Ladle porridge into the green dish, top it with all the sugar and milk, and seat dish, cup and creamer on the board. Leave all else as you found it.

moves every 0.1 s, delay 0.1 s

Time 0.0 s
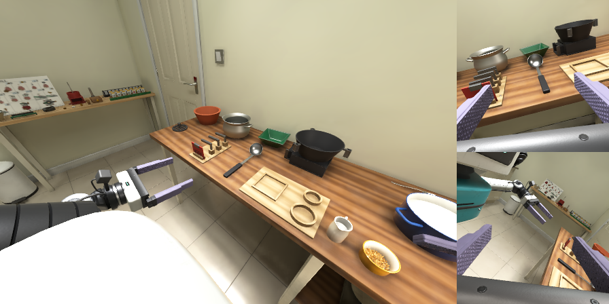C535 R561564263412513545536457583128e596597175 L460591352572514568568508427128e420604235 E544535

hold
E490502
E465506
E432511
E400517
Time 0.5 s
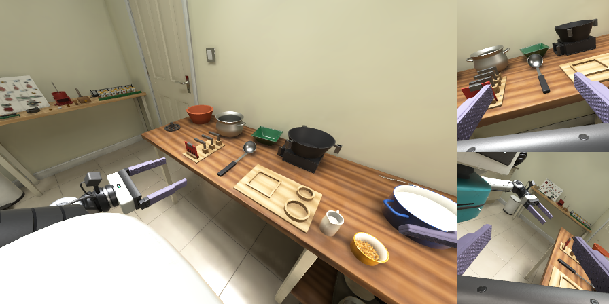C536 R558564267408513538530457585128e600597182 L451591348567514573573508432128e420604228 E540535

E381520
E378520
E393518
E424513
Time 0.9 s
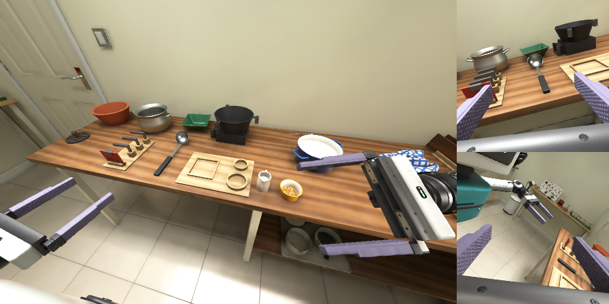C541 R533562290401513491486457589128e610595235 L400589311524514596596508475128e429602190 E512540

hold
hold
hold
hold
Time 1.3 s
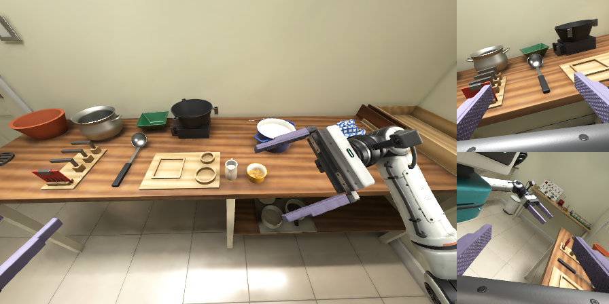C543 R521561296405513471469457585128e607594256 L386588290505514599600508494128e439601177 E500542

hold
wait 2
R500494500
R500486500
R500474500
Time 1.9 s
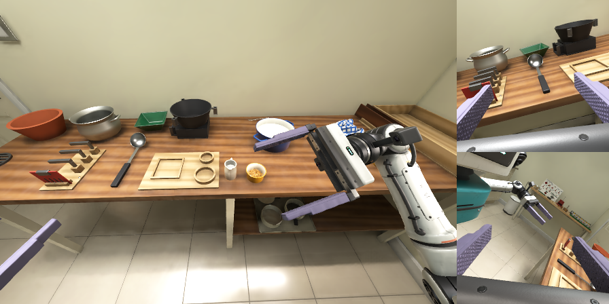C543 R520560296405513471468457585128e607594257 L386588289504514599600508494128e439601177 E500542

R500465500
R500460500
R500462500
R500471500
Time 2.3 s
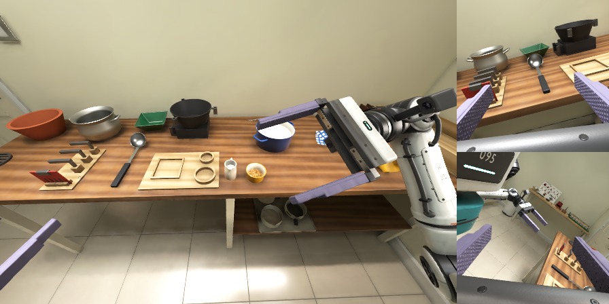C543 R520544296405513471468457585128e607588265 L386588289504514599600508494128e439601177 E500542

R500482500
R500491500
hold
hold
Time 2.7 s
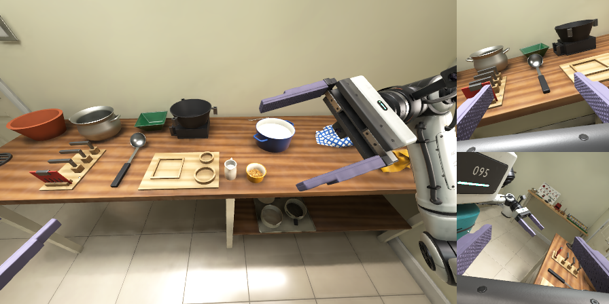C543 R520538296405513471468457585128e607584269 L386588289504514599600508494128e439601177 E500542

hold
B501500502
B503500510
R500500500 B506500520
B509500531
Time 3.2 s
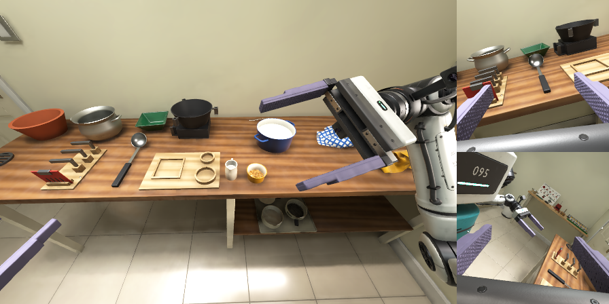C543 R520538296405513471468457585128e607584270 L386588289504514599600508494128e439601177 E500542

L499500500 B512501541
R499500500 L499500499 B515501551
B517501559
B519501565
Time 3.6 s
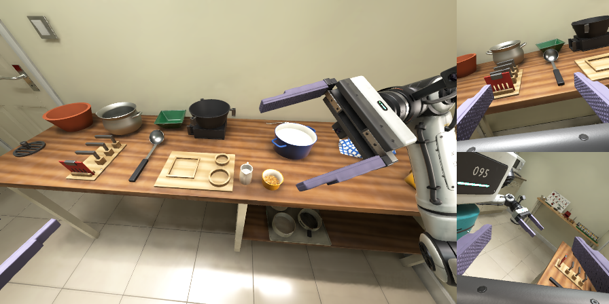C543 R520538296405513471468457585128e607584270 L386588289504514599600508494128e439601177 E500542

B521501571
R499500501 B522501575
B522502578
B523502579
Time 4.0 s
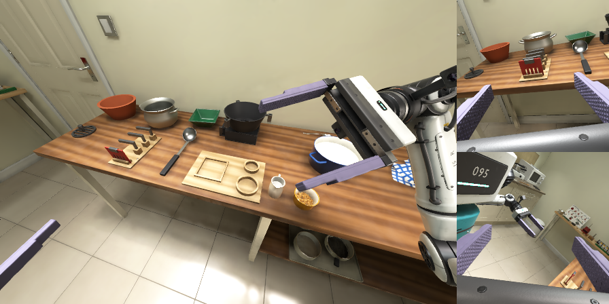C543 R520538296405513471468457585128e607584270 L386588289504514599600508494128e439601177 E500542

B523502579
L500500500 B522501576
B521501573
B520501569
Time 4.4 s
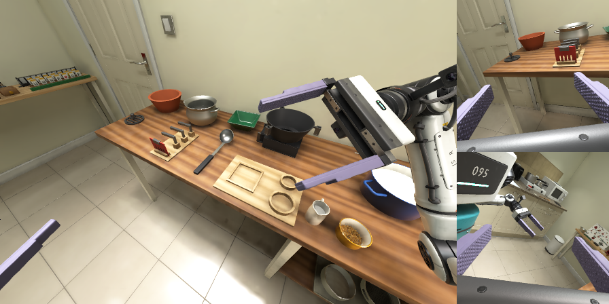C543 R520538296405513471468457585128e607584270 L386588289504514599600508494128e439601177 E500542

B518501563
B516501555
R501500499 L500500500 B514501546
B511501537
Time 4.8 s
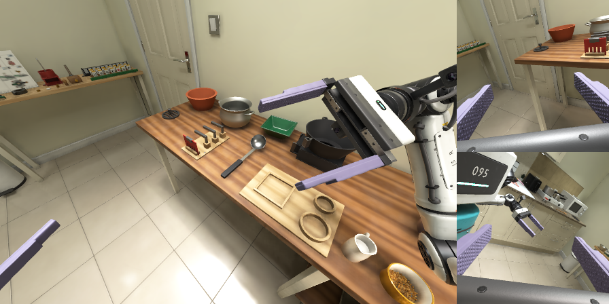C543 R520538296405513471468457585128e607584270 L386588289504514599600508494128e439601177 E500542

L501500501 B508500527
B505500516
L501500501 B502500506
R501500500
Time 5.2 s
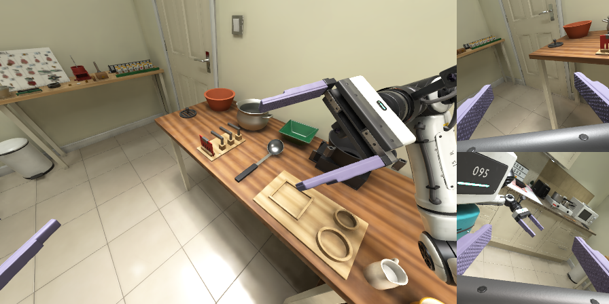C543 R520538296405513471468457585128e607584269 L386588289504514599600508494128e439601177 E500542

hold
hold
L500500500
hold
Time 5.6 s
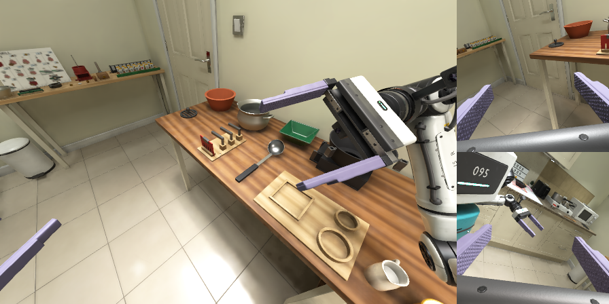C543 R520538296405513471468457585128e607584269 L386588289504514599600508494128e439601177 E500542

hold
R502503504500502499460 L503502504498501500460
R504506509500504497460 L507505509497503500460
R507510516500507495460 L513508517494505500460
R510515522500510493460 L517511523491507499500
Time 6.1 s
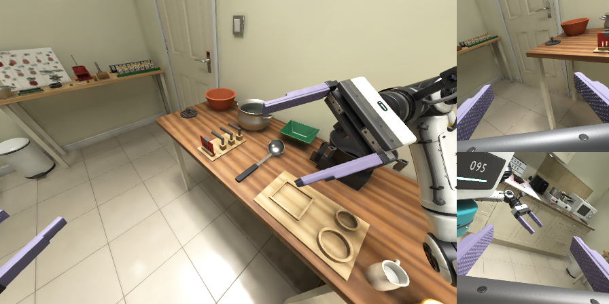C543 R522539298404516475471458586111e608583269 L388590292507517598599508491128e437601177 E500542

R514519528499513491460 L522514527488510499500
R516522532499514490460 L525515528487511499460
R517523533500515489469 L525515528486511499466
R517522533500516489500 L525514526486511499500
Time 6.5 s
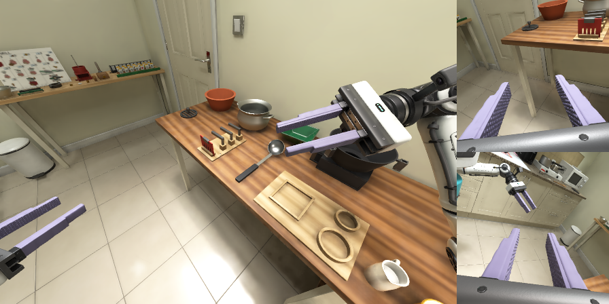C543 R528548311404528493482462591032e614580266 L398596304522534592597503476061e421600180 E500542

R517522534499516489500 L528512523488511500500
R518523534499515489500 L531510521490510500500
R519522533500515490500 L537507519493508500500
R519522532500515490500 L542504518496507500500
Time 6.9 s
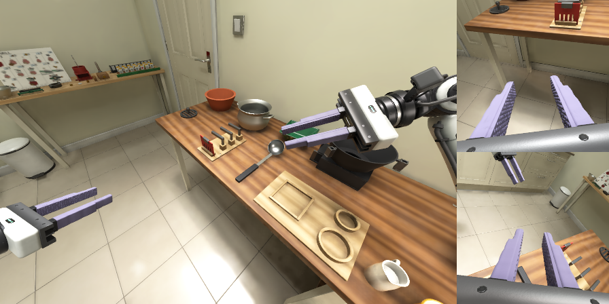C543 R535558326411544514498465594030e619576263 L411601314536548580592497461056e402597191 E500542

R519522532500516489500 L547501518499506501500
R519522533500516489500 L549501518500506501500
R519521532500515489500 L550500518500506500500e499511531
R520521532500515489500 L550500518500506500500e503512535
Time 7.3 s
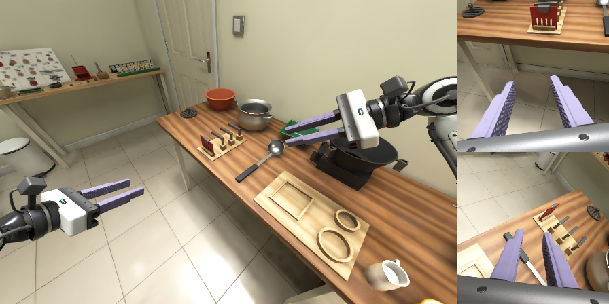C543 R544567340425557533513464592030e621573262 L431602322542551575588497453056e396599202 E500542

R520522532500515489500 L550500517500506501500e506512537
R520521532500516489500 L550500517500506501500
R520521531500516490500 L550501517500506500500
R521521531500515490500 L551501517500506500500
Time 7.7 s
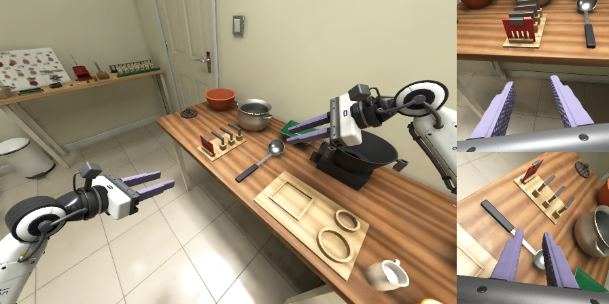C543 R552577354444568548528461588030e621571265 L453602330548551571584498445056e399604218 E500542

R521521531499515489500 L551501517500506500500
R521520531499516489500 L551501517500506500500
R521520530500516489500 L550501516500506500500
R521520530500515489500 L551500516500506500500
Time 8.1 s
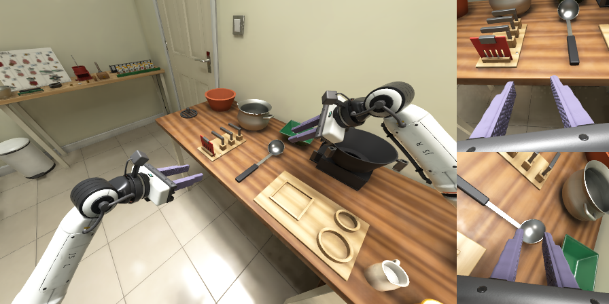C543 R561586367468575557541457580030e617570270 L475603337553552567579499438056e408609235 E500542

R521520529500515489500 L551501516500506500500e534505533
R521519529500515490500 L550501517500506501500e534502531
R519518526500514491500 L550501516500506501500e533498529
R516515522500512491500 L549501516500506500500
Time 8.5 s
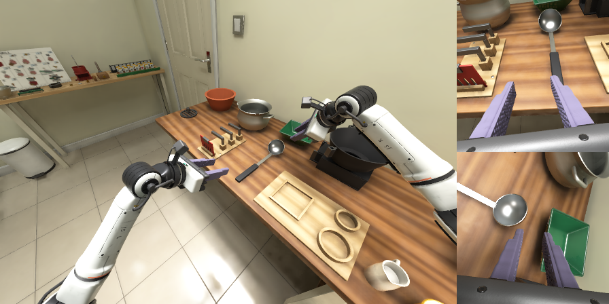C543 R570594380493579561551450570030e611570277 L497603345558553562573500432056e421610250 E500542

R512511515500508493500 L545501514500505500500
R507506509500505496500 L538500512500504500500
R503502504 L527500508500503500500
L516500505500502500500
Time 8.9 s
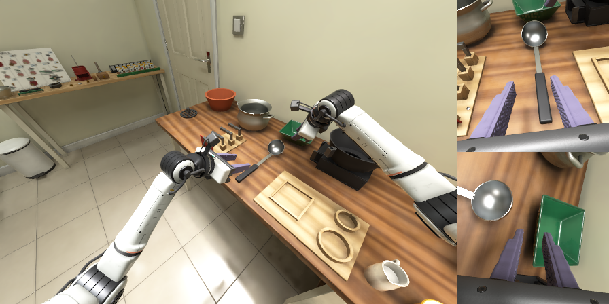C543 R575599386506579561554446565030e605569282 L515604350562553557568500427056e433608260 E500542

R500500500501500500500 L508500502
hold
hold
hold
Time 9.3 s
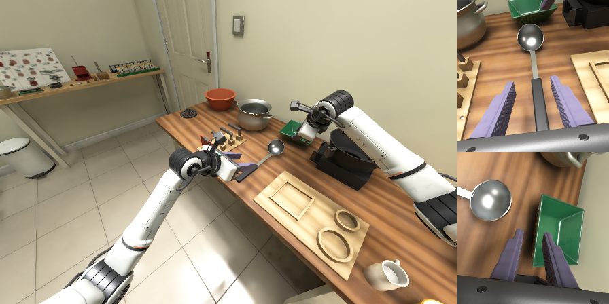C543 R575599386507579561554445564030e605569282 L518604351563553557567500426056e436607263 E500542

R502502502 L501502502
R504505505 L505505504
R505509509 L509510506
R506512512 L512514508501500500500
R507516515 L514519510
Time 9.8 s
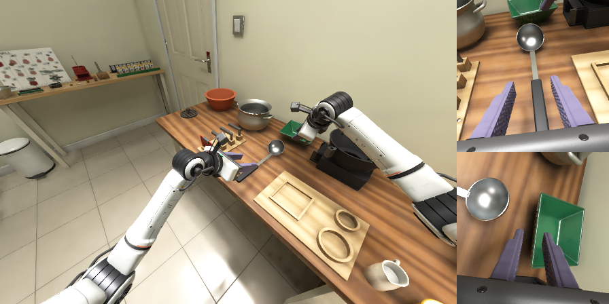C543 R576601388506579561554445564030e604570283 L520606353563553557567500426056e438607263 E500542

R507519517 L515522510
R506518516500500500500 L512522510
R503516513 L509520508
R501512510 L507516506
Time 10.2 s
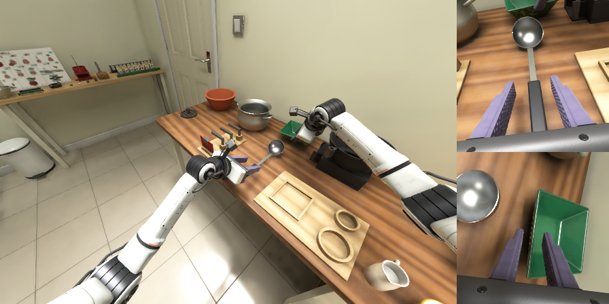C543 R579608395506579561554446565030e601570285 L526615357563553557567500426056e441607263 E500542

R500509507 L505512504
R501505504500500500500 L503507503
R500503502 L501504501
hold
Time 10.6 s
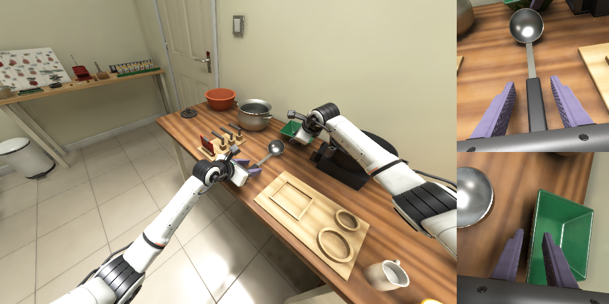C543 R580613398506579561554446565030e598570286 L528620359563553557567500426056e443607263 E500542

hold
R500500500500500500470 L500500500500500499460
L500500500500500499460
R500500501 L500500501500500500460
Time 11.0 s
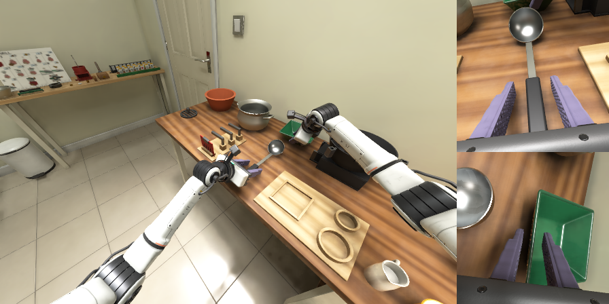C543 R580613398506579561554446565030e598570286 L528621359563552557567500426056e443607263 E500542

L500500501500500501460
L501500500500500500468
hold
L500500500
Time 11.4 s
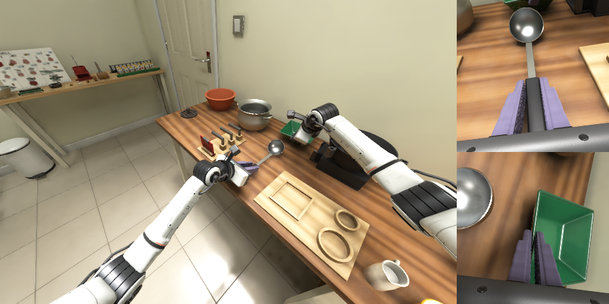C543 R579613399506579561554446565005e597570287 L528621360563552557567500426023e443607263 E500542

hold
L500499500
R500498499 L500496500
R499495498 L500492500
R497490498 L500485500e505499502
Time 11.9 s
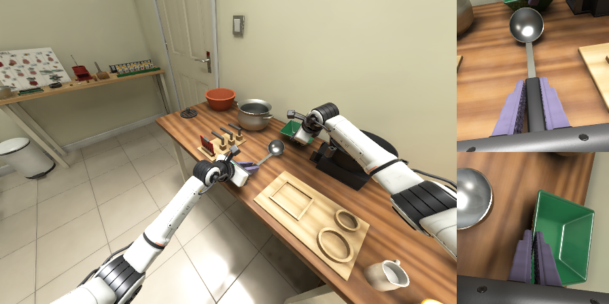C543 R579613398506579561554446565005e597570286 L528620359563553557567500426023e443607263 E500542

R496485498 L500483500e505499503
R495483497 L500484499e502498504
R496483496 L500488499
R497487497 L500494500
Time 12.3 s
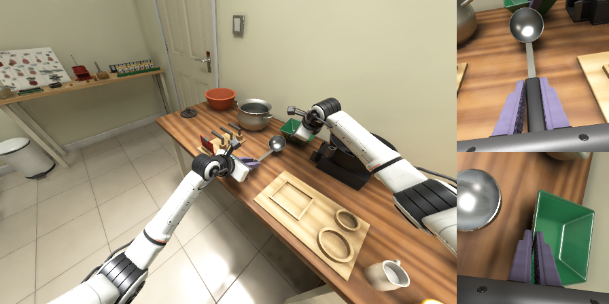C543 R578608397506580560554447565005e598569287 L528614359563553557567500426023e444606265 E500542

R498490498 L500497500
R500491495 L500495496
R500486491e506502495 L500489490
R500479483502500499500 L499480482
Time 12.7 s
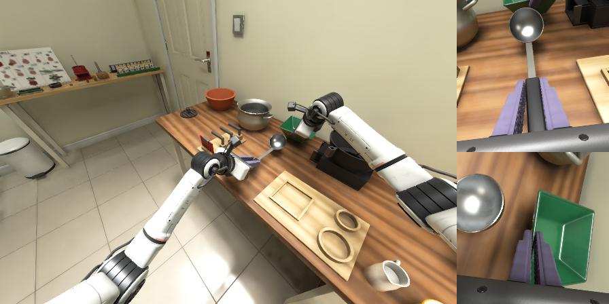C543 R577604395506580560554447565005e599568286 L528612359563553557567500426023e444606265 E500542

R500470476 L497472477
R500462472 L493465476
R500456472 L487461479
R500454474 L479458486
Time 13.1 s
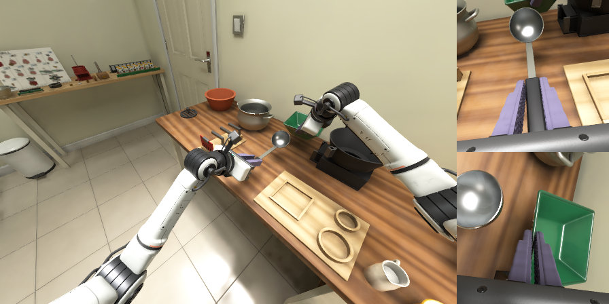C543 R577593386506579561554446564005e605567283 L527601350563553557567500426023e443606264 E500542

R500453475 L473456492e493491515
R500458475 L471455495500500500500e493488518
R500466476 L472456498e493484521
R500477481 L476459501e495482522
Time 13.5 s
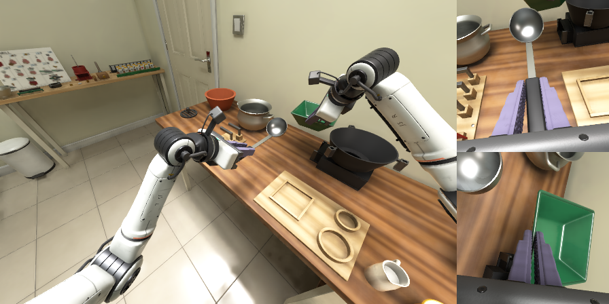C543 R577574375506579561554446565005e610560282 L516582345563553557567500426023e440602270 E500542

R500486487 L482464503
R500493493 L490474504
L496483503
L499491501
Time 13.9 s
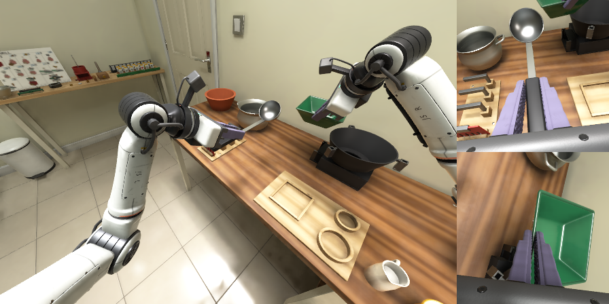C543 R577567369506579561554446565005e612558281 L509567346563553557567500426023e438595278 E500542

hold
hold
L500500500
hold
B500500498
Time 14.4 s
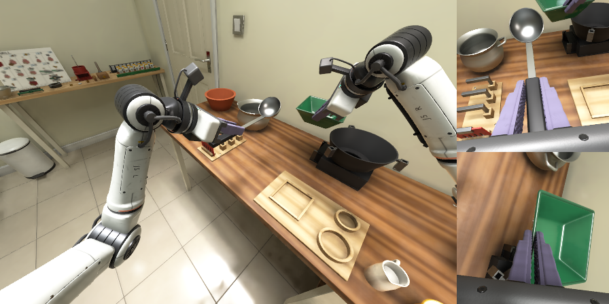C543 R577567369506579561554446565005e612558281 L508565347563553557567500426023e439594280 E500542

B500500493
B500500485
B500500477
R501498499 B500500469
